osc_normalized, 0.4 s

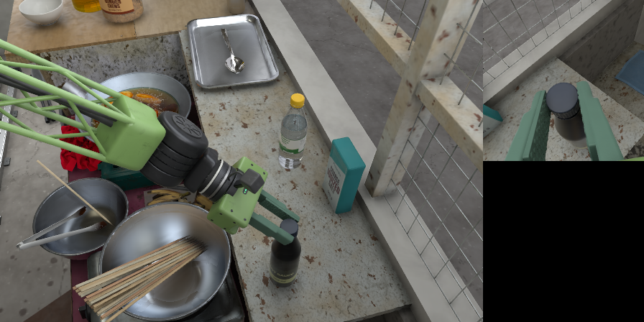R 1237 -57 189, 71 -47 -53, -56 -83 -1, 29. Base. Camera 1070 -384 774, 16 64 -75, 97 -25 -1

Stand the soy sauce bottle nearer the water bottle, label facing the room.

[-0.051, 0.068, -0.007, 0.007, 0.007, -0.465, 0.53, 0.000, 0.000, 0.000]
